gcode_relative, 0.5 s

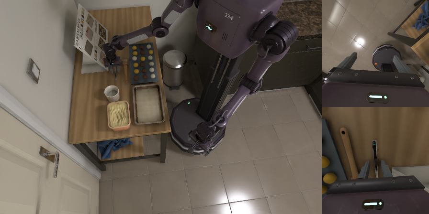R 400 -549 819, 0 1 -100, 83 -56 -1, 34. L 423 239 926, 0 0 -100, 0 -100 0, 110. Base. Camera 824 370 2014, -34 -35 -87, -73 68 1

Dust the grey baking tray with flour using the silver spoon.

T1 G91 G1 X-0.9 Y-0.4 Z-5.4 A-0.4 B0.1 C-0.5 S0.0
T2 G91 G1 X-0.3 Y0.4 Z0.0
